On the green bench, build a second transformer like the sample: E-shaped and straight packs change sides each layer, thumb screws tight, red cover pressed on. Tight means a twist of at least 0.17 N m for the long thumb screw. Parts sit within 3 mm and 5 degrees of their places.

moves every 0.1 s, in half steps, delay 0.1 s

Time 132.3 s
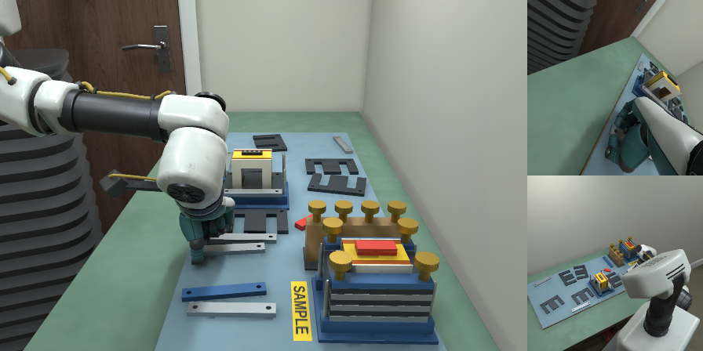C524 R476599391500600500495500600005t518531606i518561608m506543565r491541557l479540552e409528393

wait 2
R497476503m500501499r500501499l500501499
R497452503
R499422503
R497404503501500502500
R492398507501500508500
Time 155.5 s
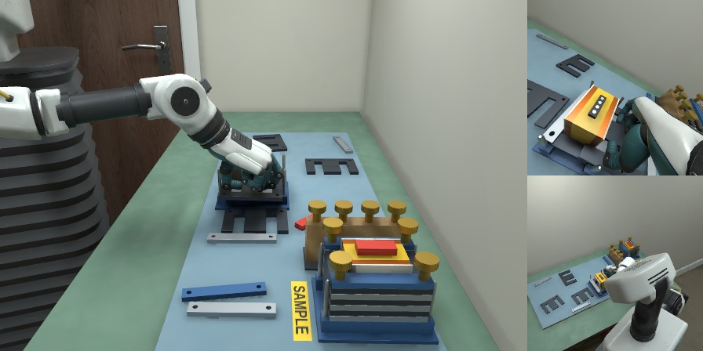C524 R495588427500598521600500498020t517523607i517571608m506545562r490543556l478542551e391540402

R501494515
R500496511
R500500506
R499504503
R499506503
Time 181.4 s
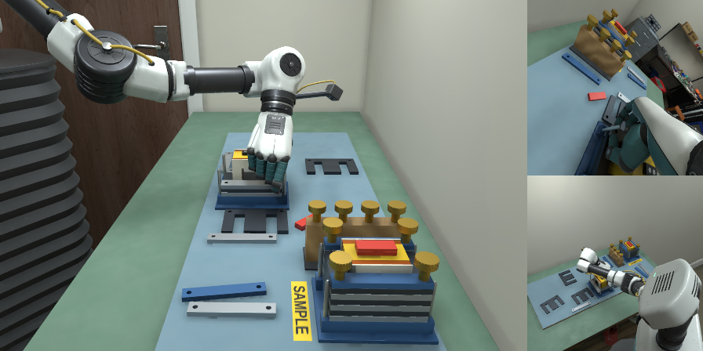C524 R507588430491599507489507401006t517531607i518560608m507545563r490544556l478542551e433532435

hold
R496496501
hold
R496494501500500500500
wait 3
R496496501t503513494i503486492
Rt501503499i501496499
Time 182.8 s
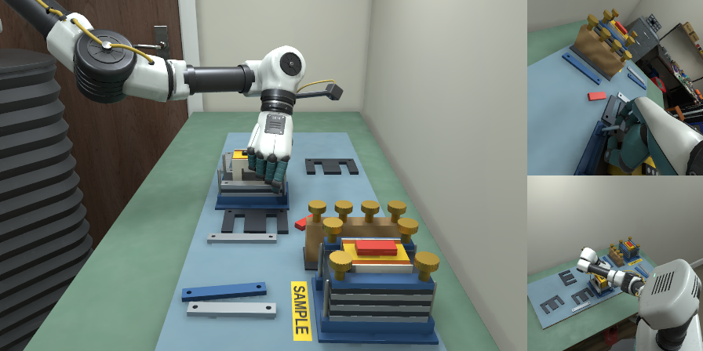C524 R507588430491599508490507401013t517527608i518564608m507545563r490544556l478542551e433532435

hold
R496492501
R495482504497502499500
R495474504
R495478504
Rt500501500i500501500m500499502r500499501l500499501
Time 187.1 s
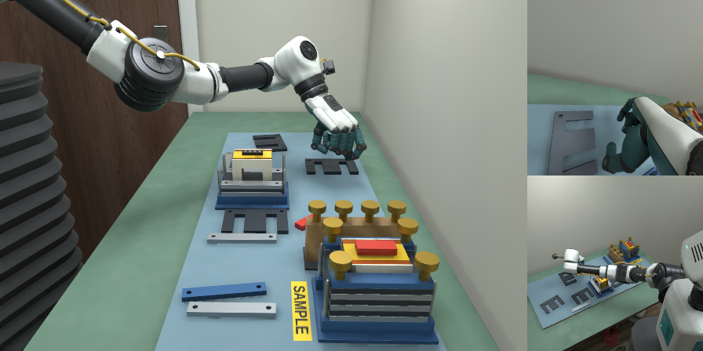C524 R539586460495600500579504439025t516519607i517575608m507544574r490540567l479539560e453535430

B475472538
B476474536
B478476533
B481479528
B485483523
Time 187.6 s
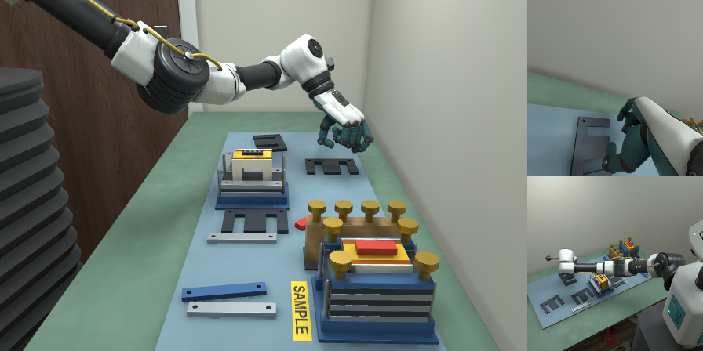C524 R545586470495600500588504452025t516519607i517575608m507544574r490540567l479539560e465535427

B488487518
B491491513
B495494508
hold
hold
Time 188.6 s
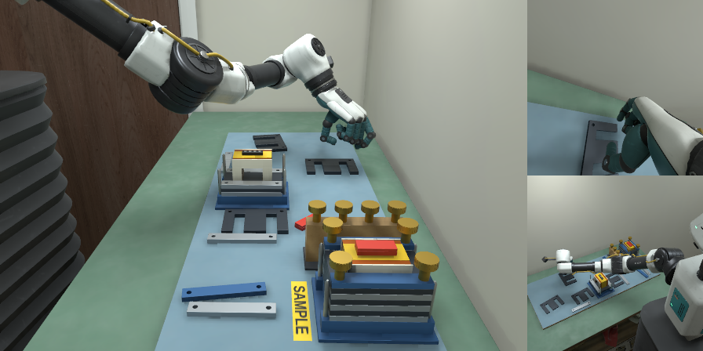C524 R546586474495600499590504457025t516519607i517575608m507544574r490540567l479539560e468535426

R463500528503454497500
R457500535503444497500
R453502540506436498500
R453504540506436500500
R452504543506434500500
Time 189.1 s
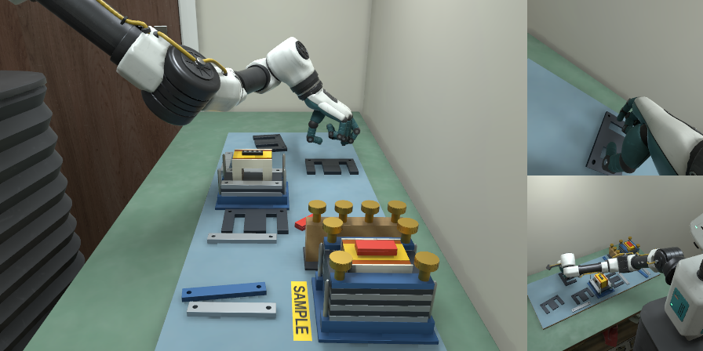C524 R538587481497600500600503494025t516519607i517575608m507544574r490540567l479539560e468536415

R454502542506434500500
R454502542505434502500
R454502542505434502500
R452504543507432502500
R454504542507434502500
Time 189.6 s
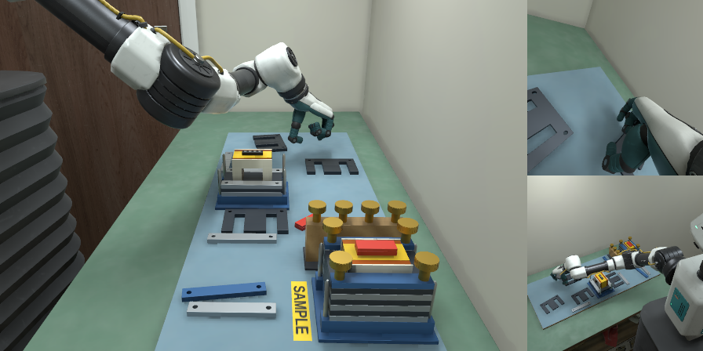C524 R527588492496600502587503548025t516519607i517575608m507544574r490540567l479539560e469534407

R454504542506434504500
R454502544506434504500
R454504544504434505500
R454502544504434505500
R454504544504432505500
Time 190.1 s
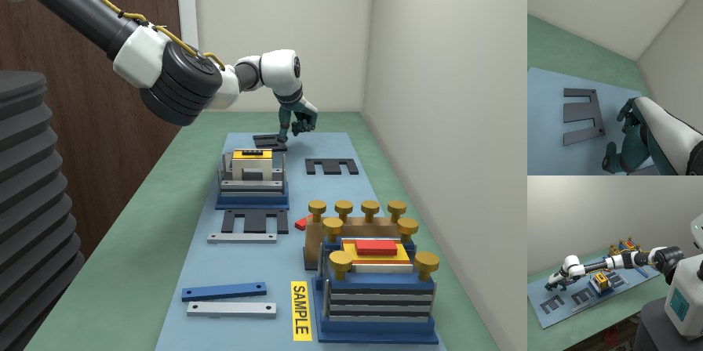C524 R516590502492600503548502588025t516519607i517575608m507544574r490540567l479539560e470534409

R456502542504434505500
R459502538502440506500
R464502534501448504500
R473508525501462502500
R482512515501476502500
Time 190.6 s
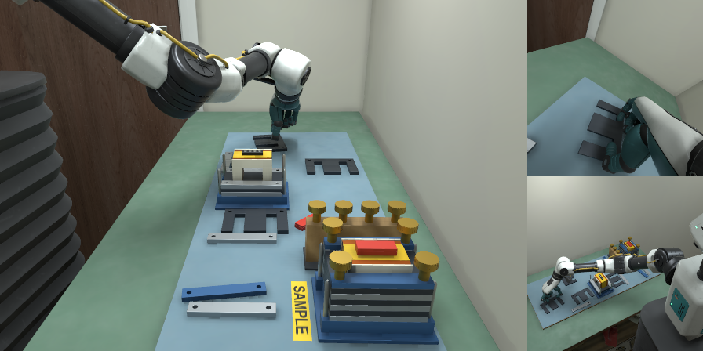C524 R506592512487599499497501600025t516519607i517575608m507544574r490540567l479539560e468536425

hold
R496500499500496500500
hold
hold
R497496499
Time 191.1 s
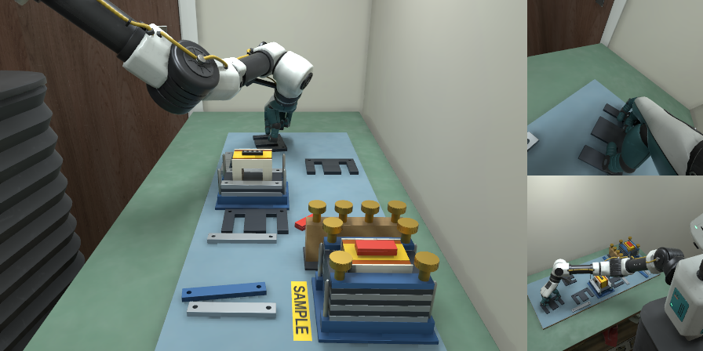C524 R504594514486599498486500599025t516519607i517575608m507544574r490540567l479539560e466536430

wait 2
R497506499
R497514499502498499500
R497520499
R497520499
R496514499
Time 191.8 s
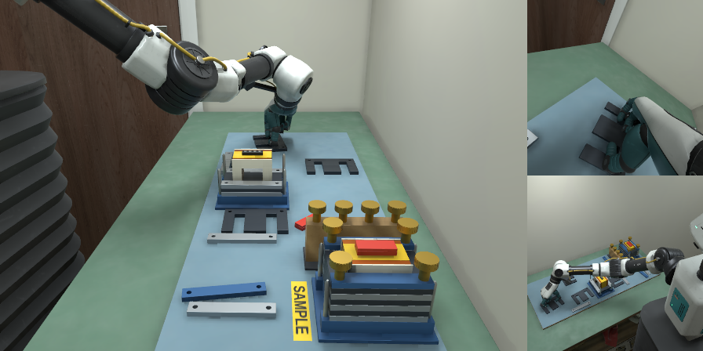C524 R504597515486599498485500599025t516519607i517575608m507544574r490540567l479539560e466536431

hold
Rt501511500i501490500
Rt500504500i500496499r500500499l500500499
Rt500510498i501490496m500500497r500500497l500500498
Rt500509498i501492496l501500497
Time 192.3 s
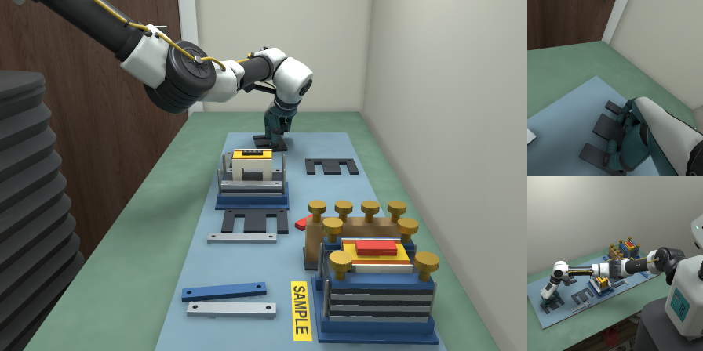C524 R504598515487599498485500599020t517522606i517571608m507544574r490540566l479539560e465536433

Rt500510498i501491497m500500497r500500497
Rt501512497i502490496m500500497r500500497l501500497
Rt501513497i502489496m500500497r500500497
Ri502488496m500500497r500500497
Rt500514496i502487495m500500497l500501498
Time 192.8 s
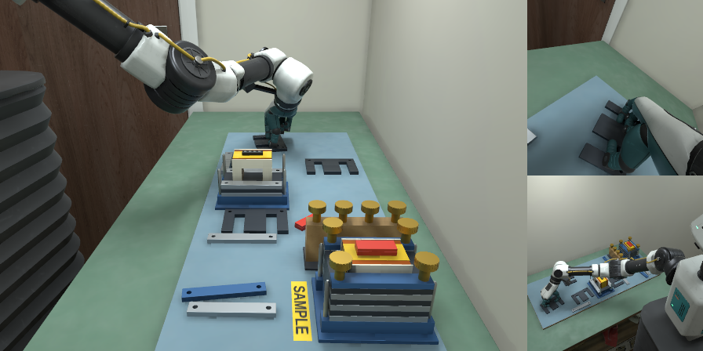C524 R504598515487599498485500599020t517522606i517571607m507544569r490540562l479539555e465537433

hold
Rt500515495i502486494m500501498r500501498
hold
Rt501517495i503485494m500501498l500501499
R495506498i503484494r499501498
R495490498501498502500
R494472494501492502500t501518494i503483493m500500499l500501499
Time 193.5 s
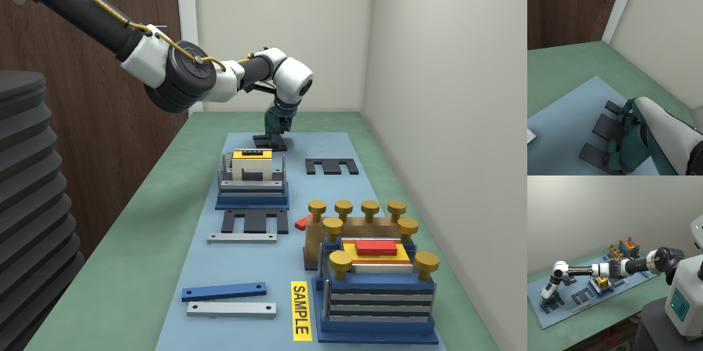C524 R504598515487599498485500599020t518522606i517571607m507545564r490541558l479541553e465536433

R492458479500478500500
R492452460502464499500t501520492i502482491m500500499r500501499l500501499
R489460436502448499500
R487468417500438500500
R486476407500432500500
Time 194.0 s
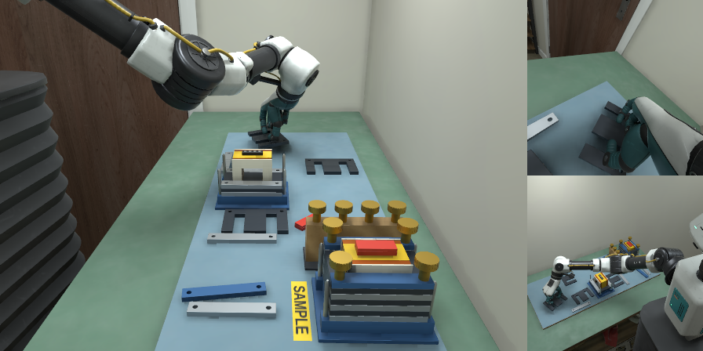C524 R503591508487599495464500593020t517523608i517571608m507545563r490542557l478542552e470533427

R483478406501430502500
R483480406499430503500
R484480404498430501500
R484478404500430500500
R482480404500430500500
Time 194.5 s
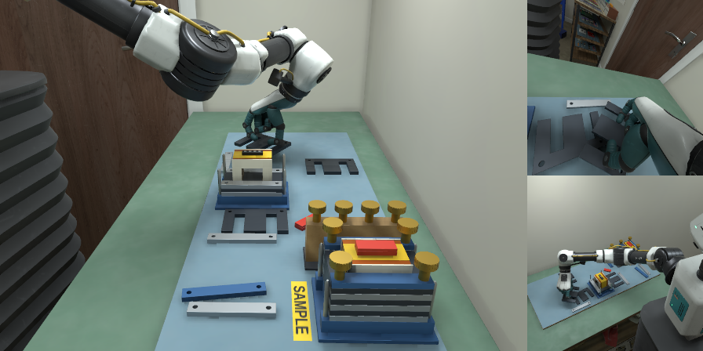C524 R500587485492599489419500558020t517523608i517571608m507545563r490542557l478542552e475527419

R484480410498434501500
R485484418498442501500
R489490436498454501500
R490496455498468501500
R494498477498484501500
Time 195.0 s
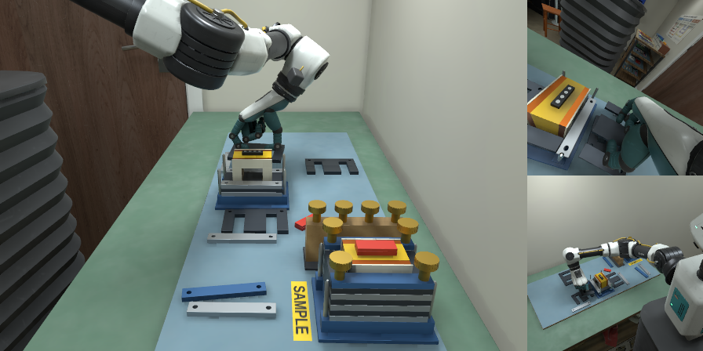C524 R497585465499599487401500510020t517523608i517571608m507545563r490542557l478542551e479520408

hold
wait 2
R497494499500500500500
hold
hold
R497494499496496499500
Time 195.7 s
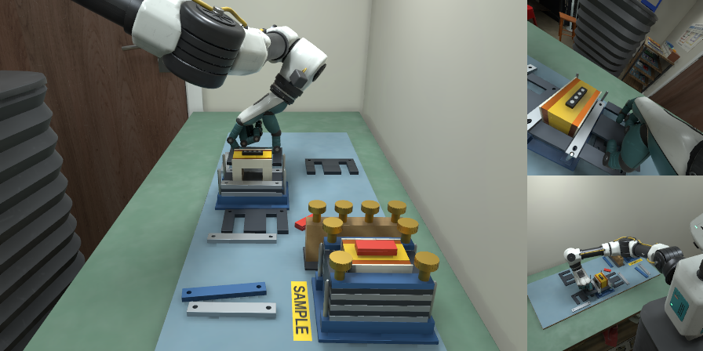C524 R496585462499599486400500503020t517523608i517571608m507545563r490542557l478542551e479520407

R497496497493492498500
R495496493
R494498489
R497500491499500498500
R496506495
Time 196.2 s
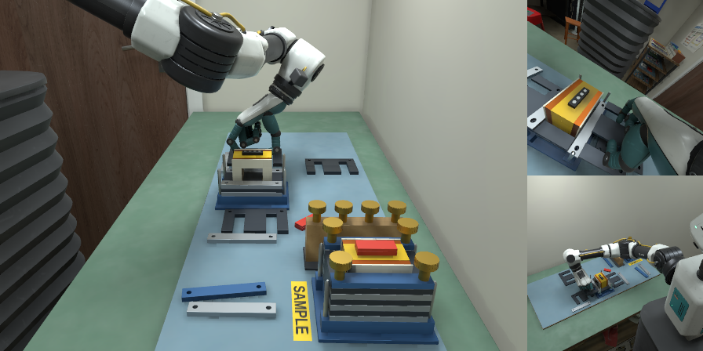C524 R496585461500599483400500499020t517523608i517571608m507545563r490542557l478542551e478521408

hold
R498498501
hold
hold
hold
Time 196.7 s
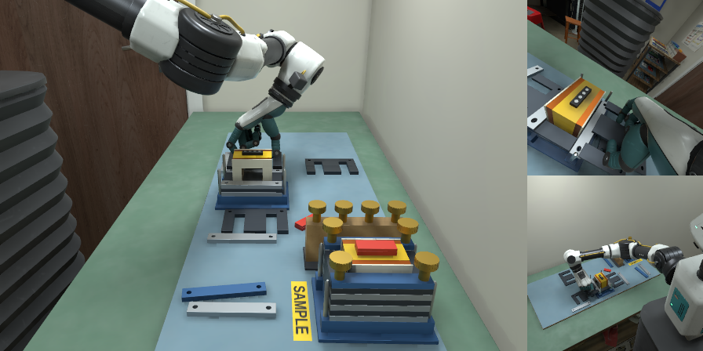C524 R496587460501598483400501500020t517523608i517571608m507545563r490542557l478542551e478522408

hold
Rt501520490i504482492r500501499l500500499
hold
hold
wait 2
R498496501
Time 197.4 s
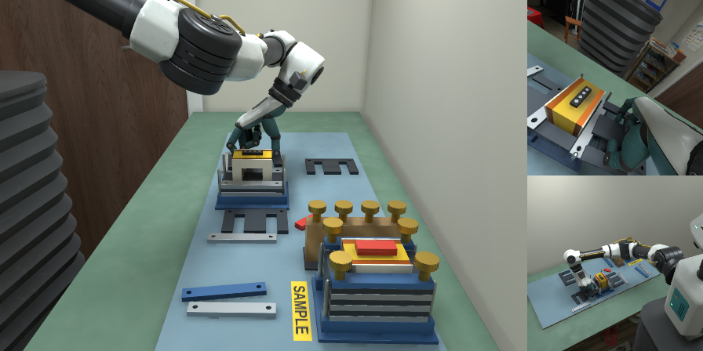C524 R496587460501598483400501500019t517524607i519571609m507545563r490543556l478542551e478522408

hold
hold
hold
R498494501500506500500
R501492502500514500500
R501492502
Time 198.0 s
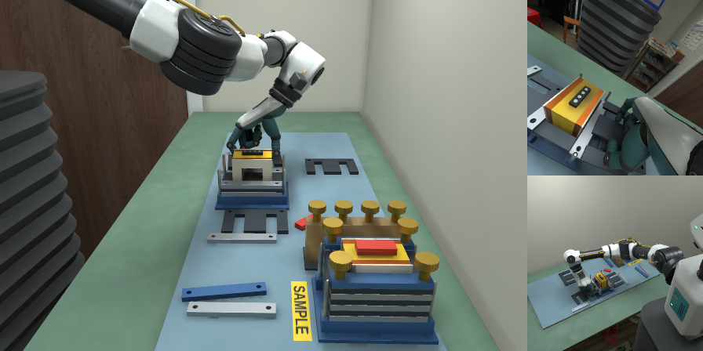C524 R496587461500598483400500502019t517524607i519571609m507545563r490543556l478542551e478522408

hold
hold
Rt503519492
hold
hold
hold
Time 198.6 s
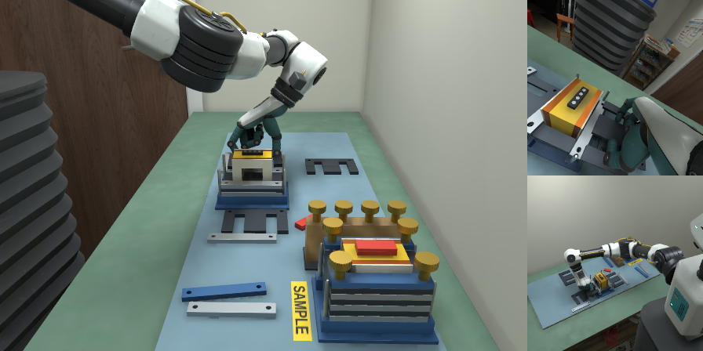C524 R496587461499598483400500506019t517524607i519571609m507545563r490543556l478542551e478521408

R497494499501506502500
R497496499501510504500
hold
R497494499
hold
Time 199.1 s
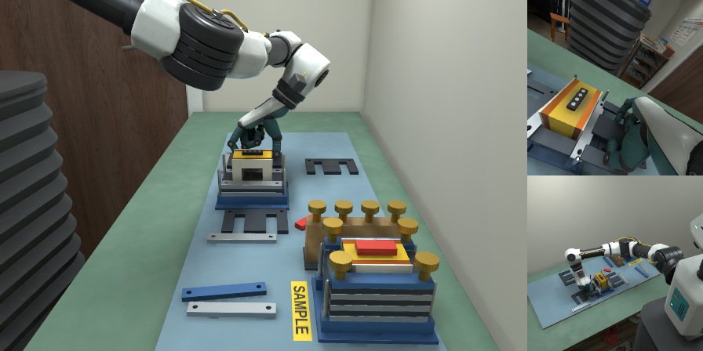C524 R496587461497599483401498510019t517524607i519571609m507545563r490543556l478542551e479520407

hold
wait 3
R497494499498500501500t504519491
R497494497498498501500
R496494495499496503500
R497494492
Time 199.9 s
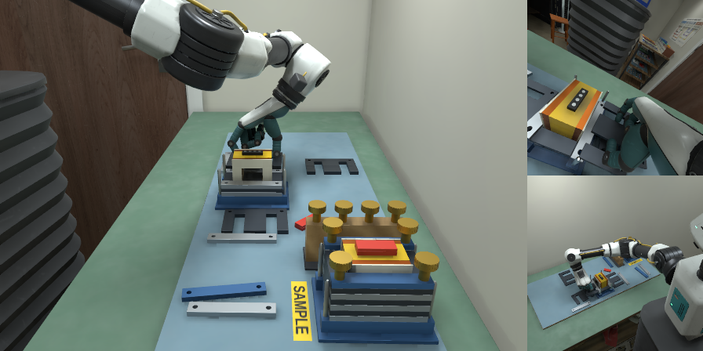C524 R496587460496598482400498510019t519524607i519571609m507545563r490543556l478542551e479521407

R497494491
R498494490
R497494491
R497494491
R496494489
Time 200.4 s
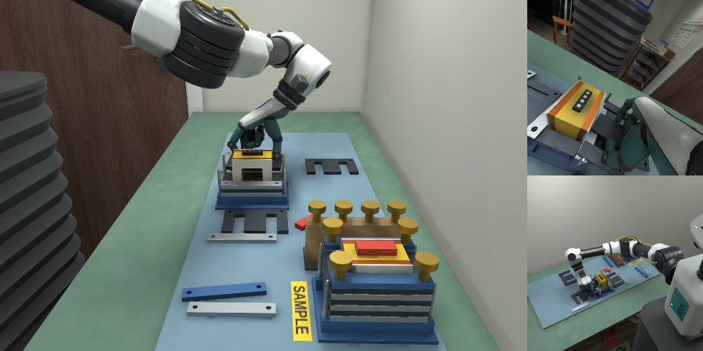C524 R496587459496598482400497508019t520524607i519571609m507545563r490543556l478542551e479519406

R497494486
R497494499
R496494501
hold
hold
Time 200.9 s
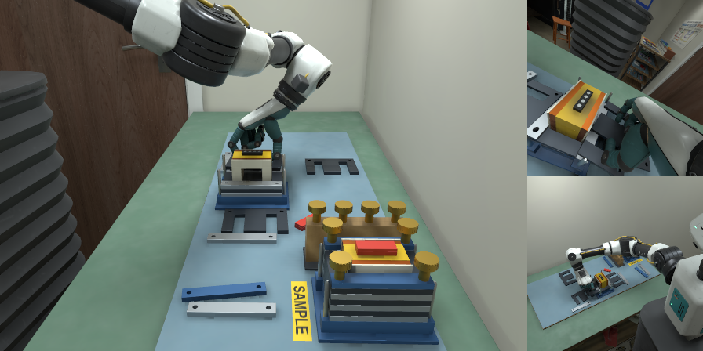C524 R496587458496598482400497509019t520524607i519571609m507545563r490543556l478542551e479519406

hold
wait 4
R497494503
R497494510
R497494516
R497492516500498500500
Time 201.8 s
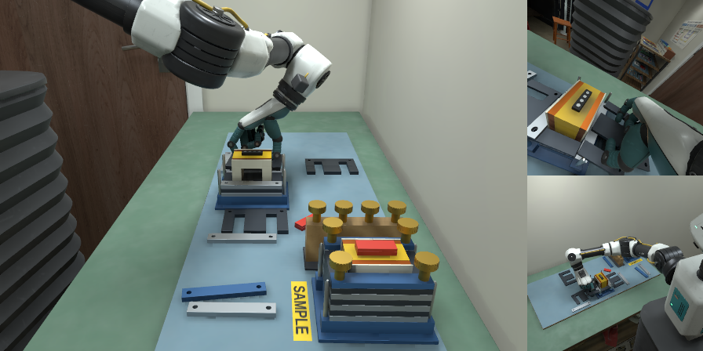C524 R496587459496598482400497508019t520524607i519571609m507545563r490543556l478542551e479520407

R496490512498486501500
R495486508495474504500t500519491
R495488504495478504500
R496490501
hold
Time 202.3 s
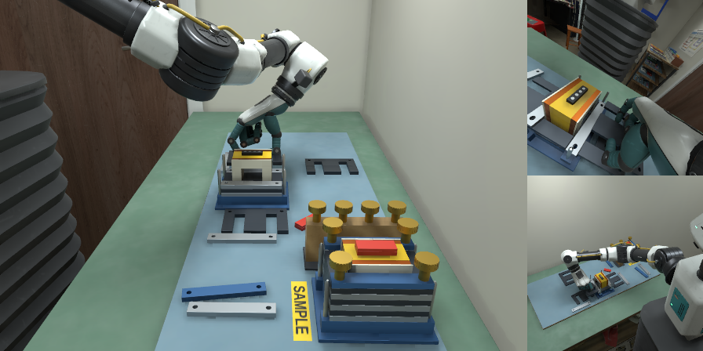C524 R496586462496598480400495496019t519524607i519571609m507545563r490543556l478542551e476526414

hold
hold
hold
hold
R497498497499504498500
R496500495497508499500
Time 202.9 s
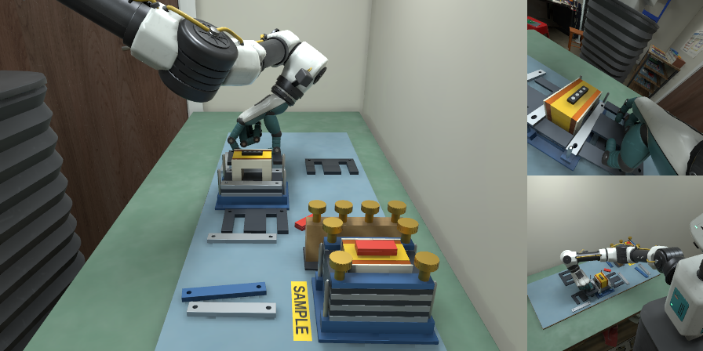C524 R496586462496598479400495496019t519524607i519571609m507545563r490543556l478542551e476526414

hold
hold
hold
R497494499
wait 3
R499494498502502499500
R500494494506504500500
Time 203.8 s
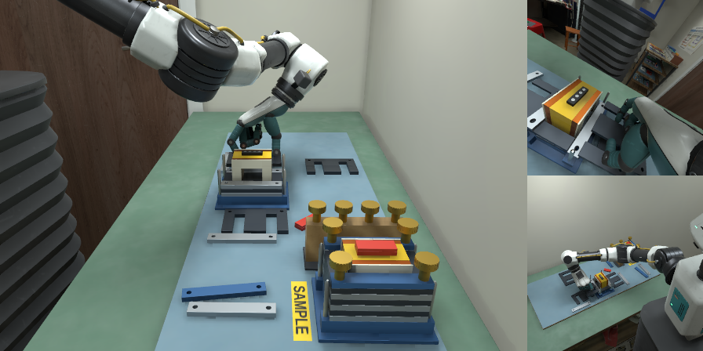C524 R496586461496598478400495499019t519524607i519571609m507545563r490543556l478542551e476526413

R499494492509504501500
R498494488506502500500
R498494488
R497494486
R498494488
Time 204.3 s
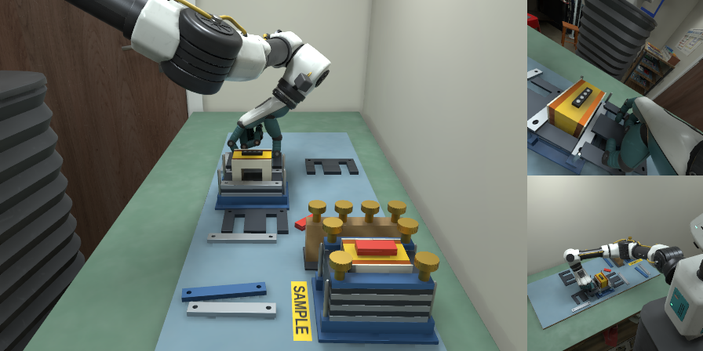C524 R496586459495598483400495501019t519524607i519571609m507545563r490543556l478542551e478522409

R497494486
R498494488
R498492488
R496492489
R495494487
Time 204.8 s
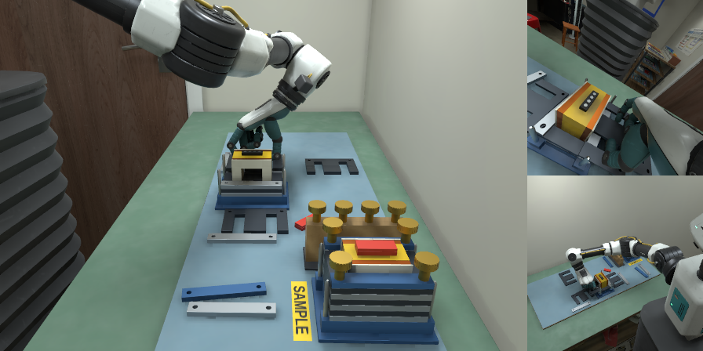C524 R496586456495598483400495501019t519524607i519571609m507545563r490543556l478542551e479519406

R497494486
R499494485
R498494488
R498494488
R498494488
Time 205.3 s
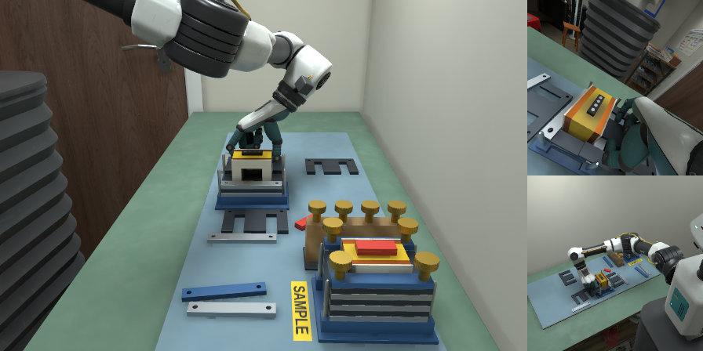C524 R496586453495598483400495501019t519524607i519571609m507545563r490543556l478542551e481515403

R498494488
R497494486
R497494486
R497496491
R498498494
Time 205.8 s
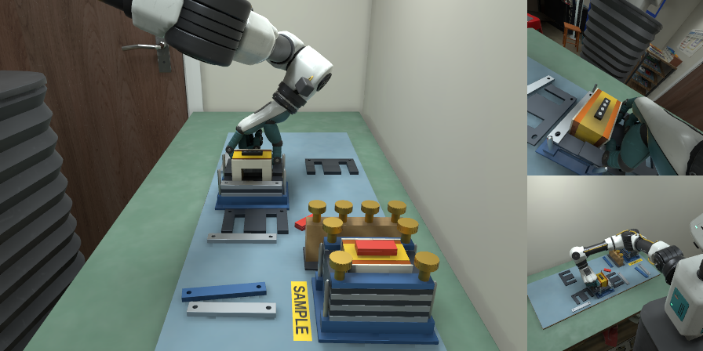C524 R496586450495598483400495501019t519524607i519571609m507545563r490543556l478542551e482511401

R497502499
R497506499
R497494499
R497494499
hold
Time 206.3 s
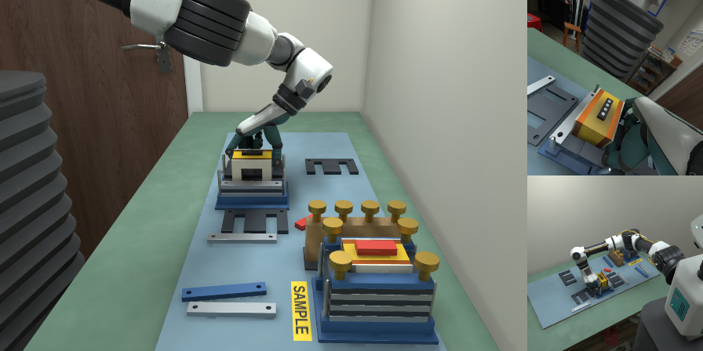C524 R496587449495598483400495501019t519524607i519571609m507545563r490543556l478542551e482511401

hold
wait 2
R496496501t501517493i501482491
Rt501508498i500492497
Rt500499500i500501500
Rt500497500i501503500
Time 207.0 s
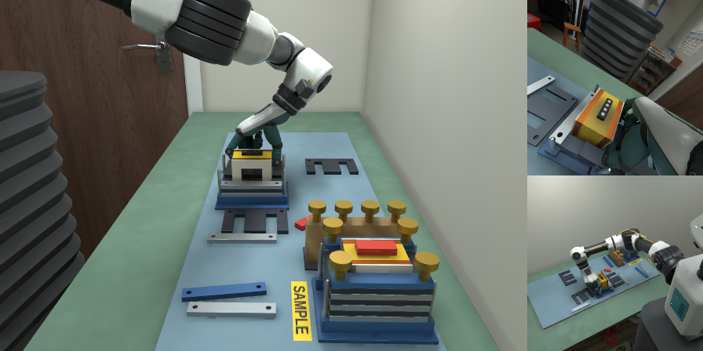C524 R496587450495598483400495501019t519524607i518571609m507545563r490543556l478542551e482511401

Rt499496500i500504500
hold
hold
R497492499
R498482501t500499500
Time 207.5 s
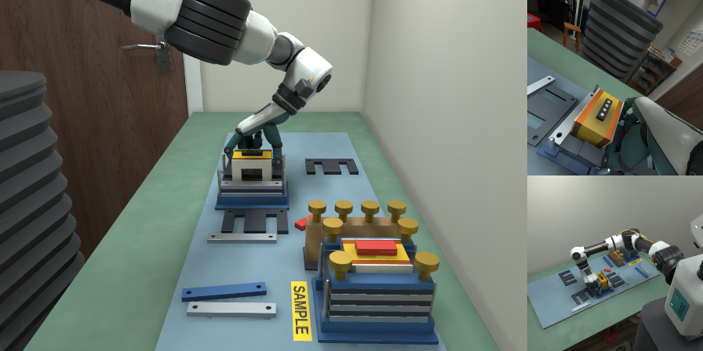C524 R496587450495598483400495501024t518520607i519575609m507545563r490543556l478542551e482511401

R498482513504500499500
R497490533507500495500
R496496548508502493500m500499502r500499502l500499501
R494498555510502492500t499501500i499499499m500499506r500498504l500498504
R496506542i498499499m500498507r500497505l501497504
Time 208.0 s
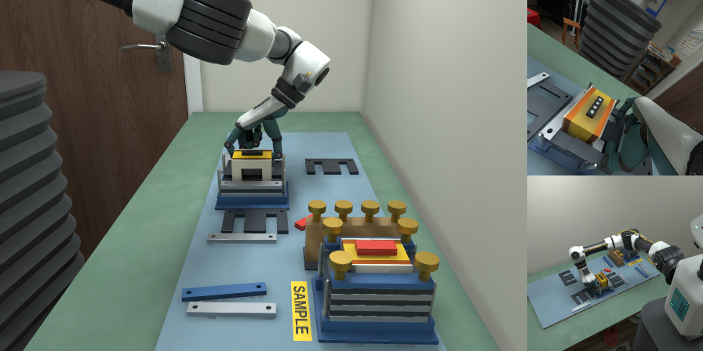C524 R496585456498599487400499502025t518519607i519575609m507544564r490542557l478541551e481514403

R496516523m500499507r500499506l501499505
R496522508502500499500t499500499m500500505
R497522503m500501504r500500504l501500502
R497516492l500500502
R498506482r500500502
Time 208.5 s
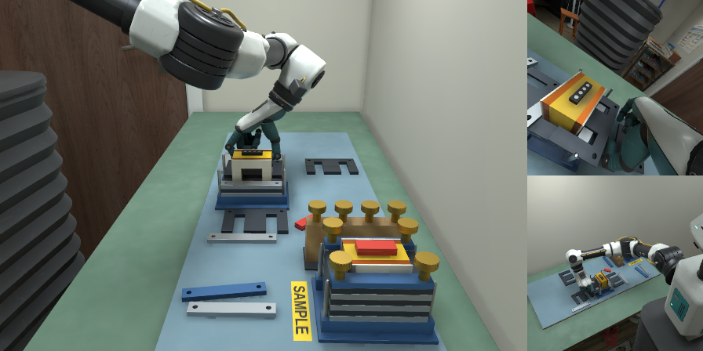C524 R496589461500599490400500502023t517520606i517574608m507543573r490541564l479540557e479521406

R498498471l500500502
R498496467i500499499r500500501
R498496471
R497496480
R498496488t500500501
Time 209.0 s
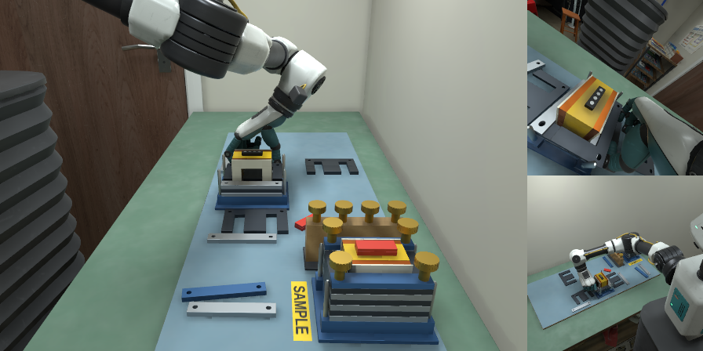C524 R496591455500599490400500502023t516520606i516573608m507544574r490540566l478539559e481515401

R497496491
R497496492
hold
hold
R499488509
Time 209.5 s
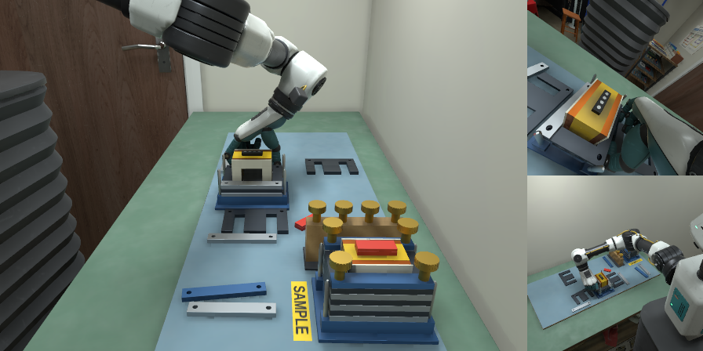C524 R496591453500599490400500502023t516520607i517573607m507544574r490540566l479539559e482512400

R500482517
R499484515
Rt500500499
R496496501
hold
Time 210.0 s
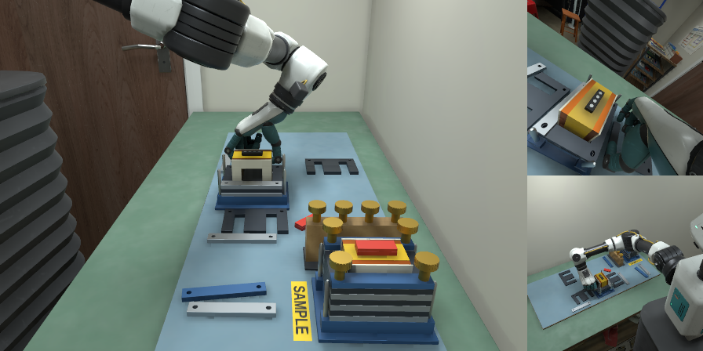C524 R496589455500599490400500502023t516520606i517573607m507544574r490540566l479539559e482513401

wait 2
R499482503500502500500t501505500i501495500
R503464508500506500500t501504500
R514446521502518499500t500504500
R524438532504528501500t500501500
R531434538506534500500t500506499i501494498m500500498r500500498l500500499
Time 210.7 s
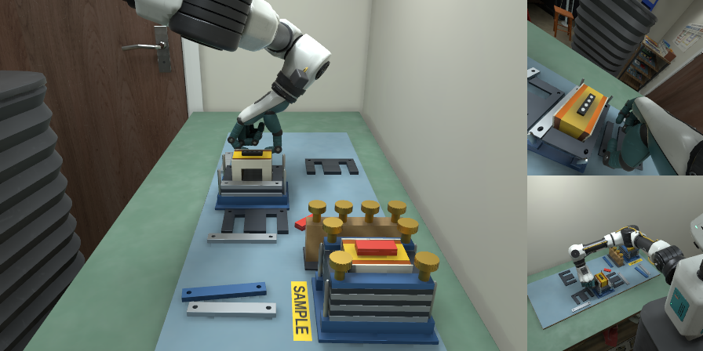C524 R499580459499600491401500512016t517525606i517568607m507544574r490540566l479539559e485504402

R532432542506536500500t500499500i500498500m499500500r499500500l500500501
R526438537504534499500t501505498i501494498m500500498r500500498l500500499
R522446532504528499500t500498501i499504502m500500501r500500501l501500501
R513466519504516499500m500500501
R505484507502506499500
